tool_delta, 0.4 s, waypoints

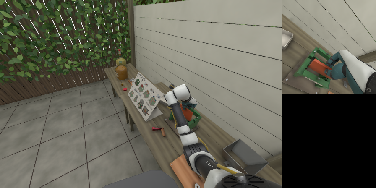R 324 530 466, 5 100 -5, 89 -2 46, 4, tips 14 37 125, 23 55 126, 6 56 125, -10 43 56, -22 42 50. Base. Head -15 40. Camera 1511, 0 65 76, 100 0 0

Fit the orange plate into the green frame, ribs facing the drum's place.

R505500505500500500496t503526489i497485493m499488493r500500500l501499500 B500500500
